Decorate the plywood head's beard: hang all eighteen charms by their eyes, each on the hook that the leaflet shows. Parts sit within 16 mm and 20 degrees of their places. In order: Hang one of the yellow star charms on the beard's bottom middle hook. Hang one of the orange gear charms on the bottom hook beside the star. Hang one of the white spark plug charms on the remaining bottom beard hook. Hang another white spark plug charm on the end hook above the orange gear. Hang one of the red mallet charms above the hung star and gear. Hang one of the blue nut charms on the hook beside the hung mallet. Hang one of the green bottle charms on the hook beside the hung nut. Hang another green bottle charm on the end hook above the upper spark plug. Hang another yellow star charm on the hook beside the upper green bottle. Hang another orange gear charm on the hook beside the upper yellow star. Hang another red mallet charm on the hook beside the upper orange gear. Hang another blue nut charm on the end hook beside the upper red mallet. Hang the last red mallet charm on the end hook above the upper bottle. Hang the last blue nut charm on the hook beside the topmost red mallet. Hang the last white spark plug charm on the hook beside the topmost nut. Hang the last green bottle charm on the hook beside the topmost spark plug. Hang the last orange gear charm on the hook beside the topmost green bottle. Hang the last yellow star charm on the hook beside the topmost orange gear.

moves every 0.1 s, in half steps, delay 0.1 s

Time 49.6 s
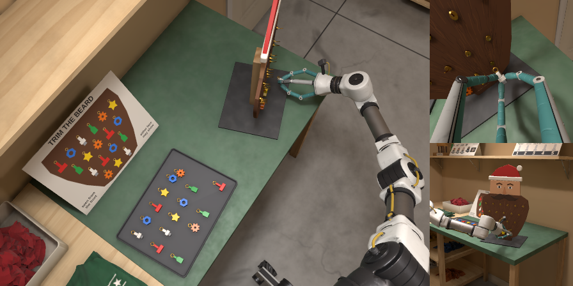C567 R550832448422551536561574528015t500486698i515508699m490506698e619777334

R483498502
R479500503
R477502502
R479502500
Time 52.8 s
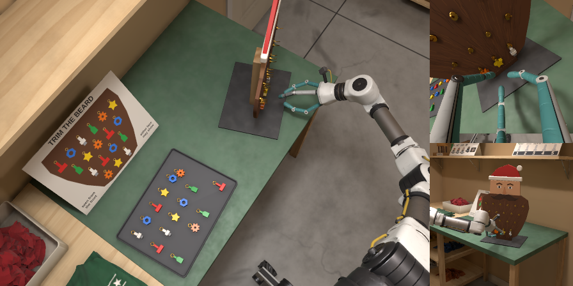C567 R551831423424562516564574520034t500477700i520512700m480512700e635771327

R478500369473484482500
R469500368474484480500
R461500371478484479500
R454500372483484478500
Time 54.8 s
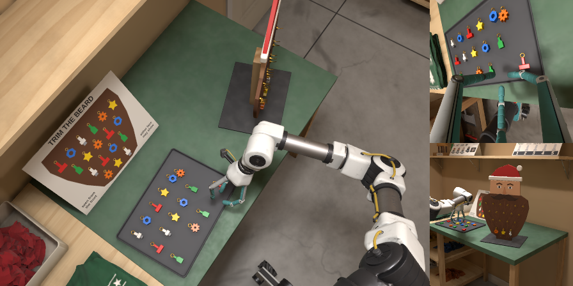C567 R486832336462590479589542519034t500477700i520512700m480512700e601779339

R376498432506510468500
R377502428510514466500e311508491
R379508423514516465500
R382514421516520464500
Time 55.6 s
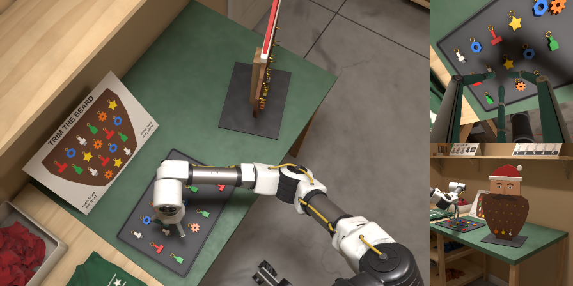C567 R450838314496600496600504502034t500477700i520512700m480512700e541778330

R470512473509510492500e453478486
R484506485
hold
hold
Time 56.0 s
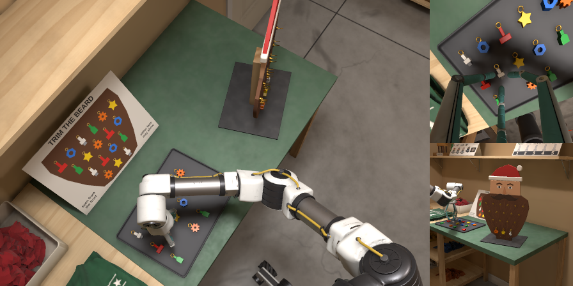C567 R447840311500600500600500498034t500477700i520512700m480512700e535775328

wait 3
R500500497
hold
hold
R499500499
hold
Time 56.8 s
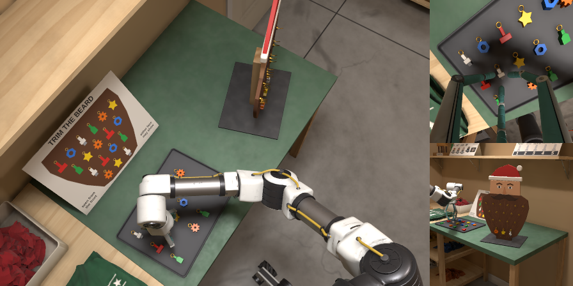C567 R447840311499600499600501498034t500477700i520512700m480512700e535775328

hold
R500498497
hold
R500504497
R500510497501500499500
R499520499
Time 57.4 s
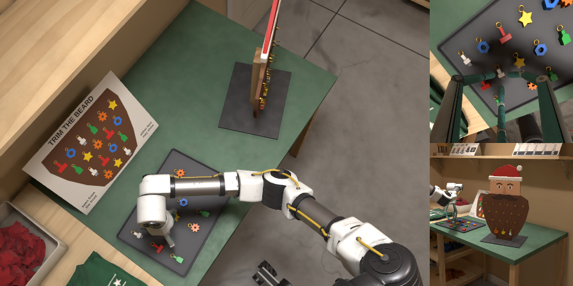C567 R447841311500600500600500498034t500477700i520512700m480512700e535776328

R499524499
R499526499
R500524497t500504500i497498500m503498500
R500518497t500505500i496497500m505497500
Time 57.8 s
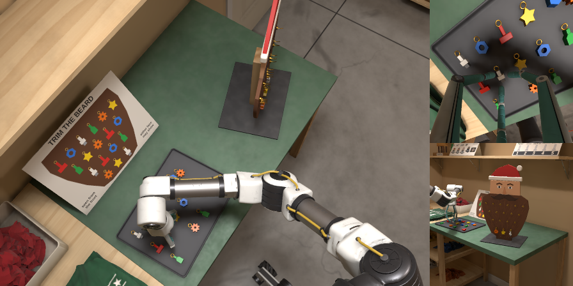C567 R447845311500600500600500498034t500477700i520512700m480512700e535777327

R500512497t500505500i496497500
Rt500505500i495497500m505497500
R500502497t500505500i495498500m505497500
Rt500505500i495498500m505497500
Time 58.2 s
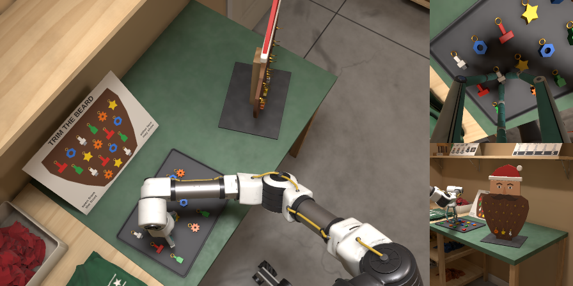C567 R447847311500600500600500498020t500484700i515508700m486508700e535777326

Rt500502499i497499499m502498499
Rt500505498i491495497m507497497
Rt500508497i488492495m510496496
Rm509497497
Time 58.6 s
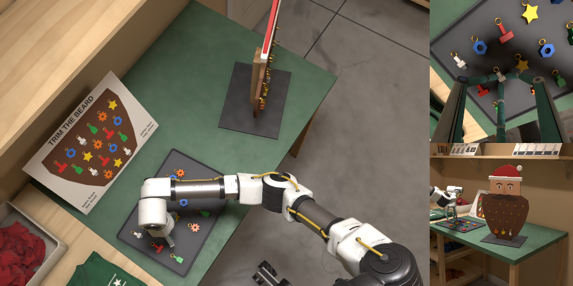C567 R447847311500600500600500498016t500486699i514508700m489505699e535777326

Ri489493496m507499498
hold
Rt500506498i489492496
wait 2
R500496497
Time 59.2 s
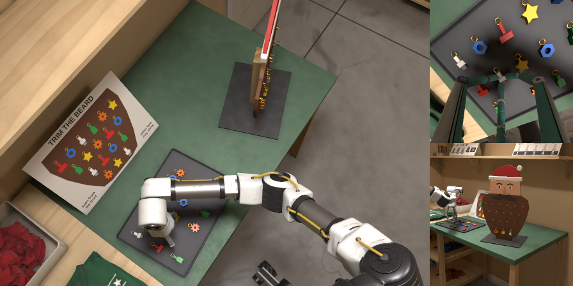C567 R447847311500600500600500498014t500487699i514508700m490505699e535777326

R500490497i490492496m508500498
R500480497
R499470499
R504464502497500503500
R515458508491498505500
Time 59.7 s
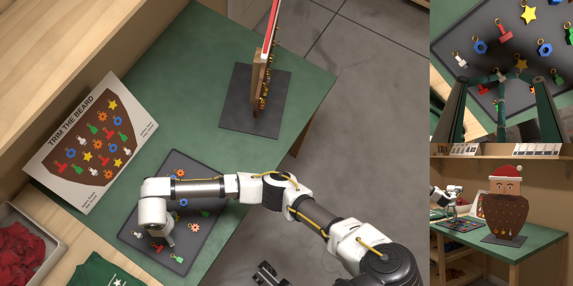C567 R447843311500600500600500498015t500487699i515508700m490506699e535776327

R534456520481496509500
R557456532471492516500i489492495m506500498
R582458542463490528500
R604460549460488539500e682538540
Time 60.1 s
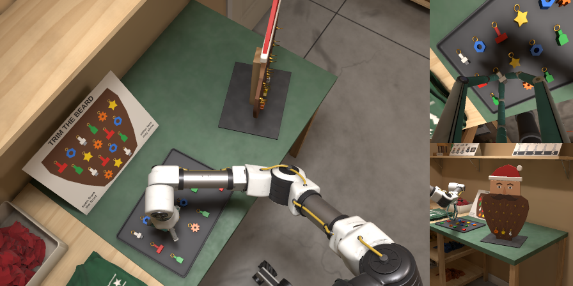C567 R452837314493599488600507500015t500487699i515508699m490506698e549778335

R619464554462490548500e713540523
R631468554469492552500
R635472556478494553500
R635476556485496549500i488492496m505501499
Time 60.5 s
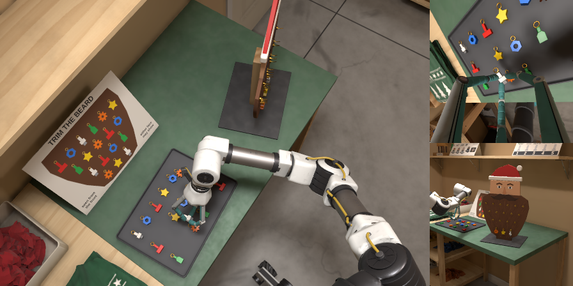C567 R471831322468589467594535502015t500487699i515508699m490506698e587783338

R629478558492500545500
R626482561498502540500e679474459
R621484568503504536500
R618484574506504530500
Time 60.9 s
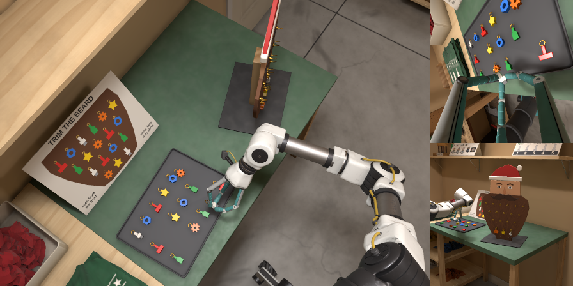C567 R495826334444574463580560500015t500488698i515508699m490507699e619779331

R614486580510504526500
R609486584515504522500
R603488587517504519500e584460459
R601490590519504518500
